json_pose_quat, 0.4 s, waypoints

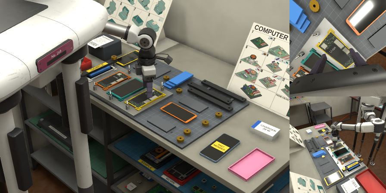R 640 -86 915, 0 0 -100, -76 -65 0, 73. Base. Camera -774 -891 1929, 73 42 -54, 49 -87 -2
{"arm": {"position": [0.640, -0.086, 0.915], "rotation": [0.001, 0.908, -0.418, 0.001], "gripper": 0.073}, "base": [0.000, 0.000, 0.000]}

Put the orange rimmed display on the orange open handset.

{"arm": {"position": [0.626, -0.167, 0.915], "rotation": [0.000, 0.788, -0.616, 0.000]}}
